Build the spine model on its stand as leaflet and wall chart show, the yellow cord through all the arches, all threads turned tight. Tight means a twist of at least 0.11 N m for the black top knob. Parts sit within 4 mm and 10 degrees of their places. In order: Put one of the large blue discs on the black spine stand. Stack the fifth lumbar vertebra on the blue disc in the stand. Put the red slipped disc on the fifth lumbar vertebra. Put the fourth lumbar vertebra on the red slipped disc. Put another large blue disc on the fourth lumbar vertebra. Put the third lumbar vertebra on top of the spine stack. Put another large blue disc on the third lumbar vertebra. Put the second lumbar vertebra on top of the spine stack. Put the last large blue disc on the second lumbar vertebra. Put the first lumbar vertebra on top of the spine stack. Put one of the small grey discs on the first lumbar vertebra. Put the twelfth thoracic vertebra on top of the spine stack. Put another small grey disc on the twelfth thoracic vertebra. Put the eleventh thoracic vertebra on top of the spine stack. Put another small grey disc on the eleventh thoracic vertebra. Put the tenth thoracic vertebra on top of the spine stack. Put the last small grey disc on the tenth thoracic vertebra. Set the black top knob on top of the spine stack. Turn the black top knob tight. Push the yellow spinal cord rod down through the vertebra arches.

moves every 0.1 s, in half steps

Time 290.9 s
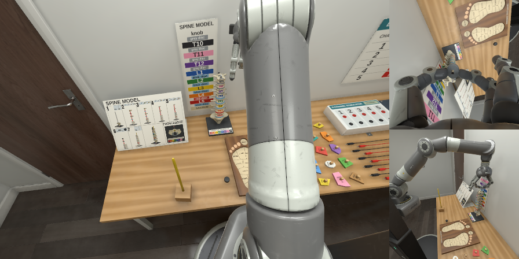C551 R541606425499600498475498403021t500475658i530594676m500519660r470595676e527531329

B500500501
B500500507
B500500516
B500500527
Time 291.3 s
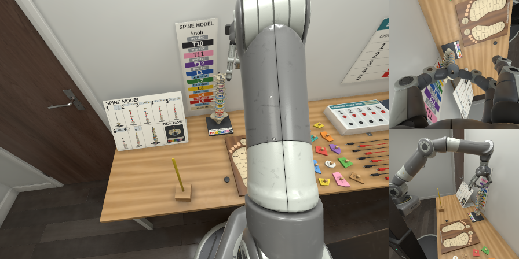C551 R535606425499600498478498402021t500475658i530594676m500519660r470595676e525531328

B500500537
R496500501 B500500546
B500500554
R498500498 B500500561
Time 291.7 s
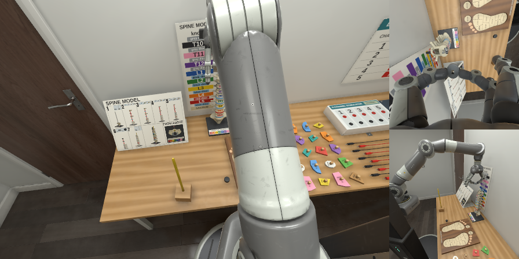C551 R509607423500600498493498400021t500475658i530594676m500519660r470595676e515531326

B500500567
B500500572
R498498500 B500500576
B500500578
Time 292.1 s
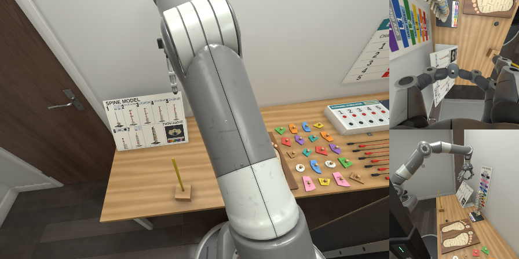C551 R476606413500600498512498401021t500475658i530594676m500519660r470595676e498531318

R500500498 B500500579
B500500579
B500500577
B500500573
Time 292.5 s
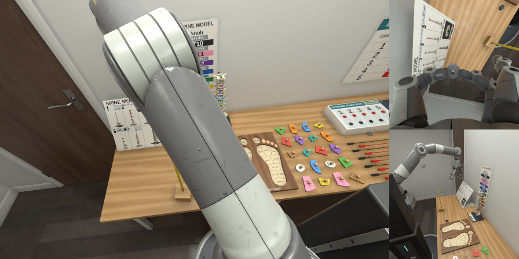C551 R438606392501600498535498407021t500475658i530594676m500519660r470595676e483531305

B500500569
B500500563
B500500557
B500500549
